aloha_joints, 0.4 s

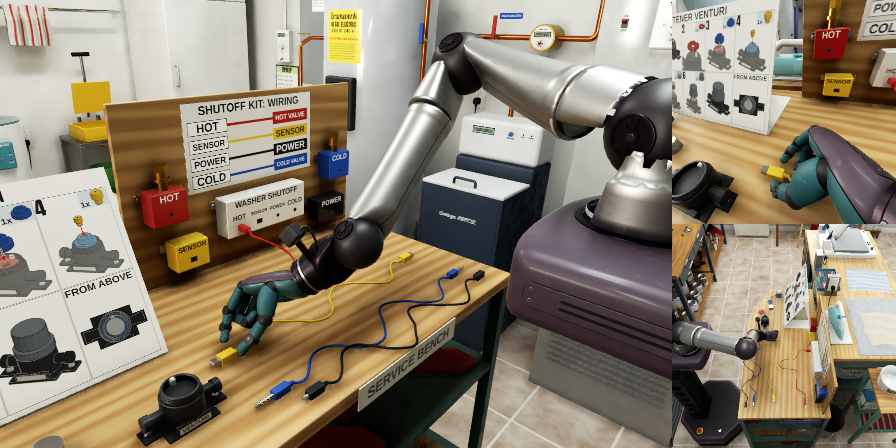R joints 21 82 47 112 0 -38 -12, 487 282 31, -2 64 -76, 100 2 -1, 15, tips 15 26 125, 15 68 125, 7 44 74, -10 40 66, -21 39 60. Torso joints 824. Base. Camera -41 624 467, 64 -68 -37, -72 -69 2
[0.363, 1.429, 0.821, 1.954, 0.005, -0.657, -0.203, 0.16, 0.015, 0.026, 0.125, 0.015, 0.068, 0.125, 0.007, 0.044, 0.074, -0.010, 0.040, 0.066, -0.021, 0.039, 0.060, 0.824, 0.000, 0.000, 0.000]

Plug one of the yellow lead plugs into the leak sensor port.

[0.351, 1.485, 0.810, 1.909, -0.040, -0.659, -0.201, 0.07, 0.015, 0.032, 0.125, 0.015, 0.063, 0.125, 0.007, 0.044, 0.074, -0.010, 0.040, 0.066, -0.021, 0.039, 0.060, 0.824, 0.000, 0.000, 0.000]
